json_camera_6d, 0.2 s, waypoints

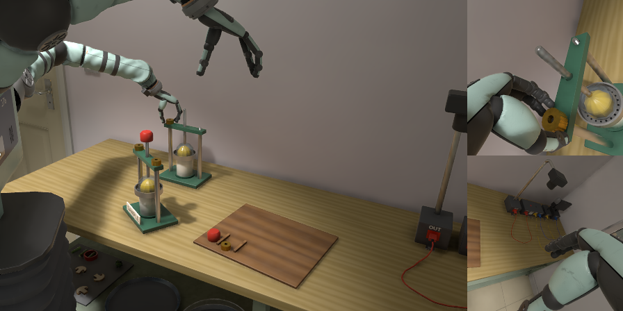R -10 -155 790, -4 92 39, 98 -4 18, 81, tips 13 -10 103, 18 89 104, 3 90 105. L -231 -131 1573, -4 92 38, -92 11 -36, 33, tips 14 -16 105, 21 -62 106, 5 -61 105. Base. Camera 723, 4 -92 -39
{"right": {"position": [-0.010, -0.155, 0.790], "rotation": [-0.183, -0.387, 0.904, 0.982, -0.037, 0.183], "gripper": 0.081, "thumb": [0.013, -0.010, 0.103], "index": [0.018, 0.089, 0.104], "middle": [0.003, 0.090, 0.105]}, "left": {"position": [-0.231, -0.131, 1.573], "rotation": [0.380, 0.367, -0.849, -0.924, 0.114, -0.364], "gripper": 0.033, "thumb": [0.014, -0.016, 0.105], "index": [0.021, -0.062, 0.106], "middle": [0.005, -0.061, 0.105]}, "base": [0.000, 0.000, 0.000]}

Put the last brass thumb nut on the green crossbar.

{"right": {"position": [-0.010, -0.155, 0.790], "rotation": [-0.183, -0.388, 0.903, 0.982, -0.038, 0.183], "gripper": 0.081, "thumb": [0.013, -0.010, 0.103], "index": [0.018, 0.089, 0.104], "middle": [0.003, 0.090, 0.105]}, "left": {"position": [-0.231, -0.131, 1.573], "rotation": [0.380, 0.367, -0.849, -0.924, 0.114, -0.364], "gripper": 0.034, "thumb": [0.013, -0.016, 0.105], "index": [0.021, -0.063, 0.105], "middle": [0.006, -0.062, 0.105]}, "base": [0.000, 0.000, 0.000]}
